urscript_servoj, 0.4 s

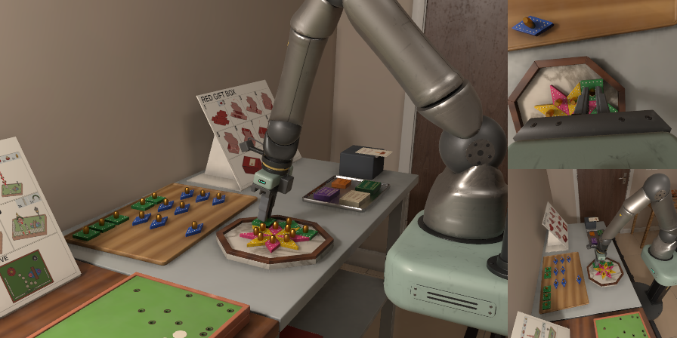R joints -22 35 -31 127 -117 -16 119, 486 -40 44, 23 -5 -97, -1 -100 5, 12. Torso joints 508. Camera -93 1085 526, 46 -84 -28, -88 -48 1
servoj([-0.3920, 0.6185, -0.5350, 2.2215, -2.0458, -0.2825, 2.0731])
rq_move(228)
set_torso([0.508])

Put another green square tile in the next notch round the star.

servoj([-0.3832, 0.6599, -0.5665, 2.1748, -2.0926, -0.4024, 2.1145])
rq_move(255)
